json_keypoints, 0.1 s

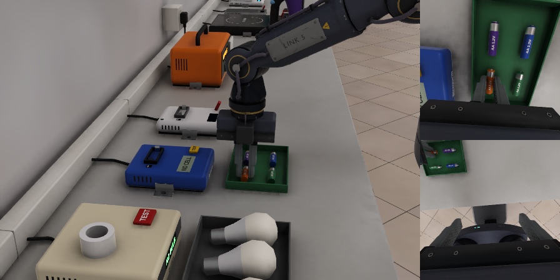R 376 -34 285, 0 0 -100, 0 -100 0, 110. L 569 190 19, 0 0 -100, -100 0 0, 13. Camera 504 1095 492, 14 -90 -41, -99 -15 0
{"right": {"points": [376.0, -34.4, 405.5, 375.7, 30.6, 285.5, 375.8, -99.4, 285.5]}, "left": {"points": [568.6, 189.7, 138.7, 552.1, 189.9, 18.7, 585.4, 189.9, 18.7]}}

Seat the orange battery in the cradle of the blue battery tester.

{"right": {"points": [376.0, -34.2, 405.5, 375.8, 30.8, 285.5, 375.9, -99.2, 285.5]}, "left": {"points": [568.6, 189.7, 138.9, 558.8, 189.9, 18.9, 578.8, 189.8, 18.9]}}
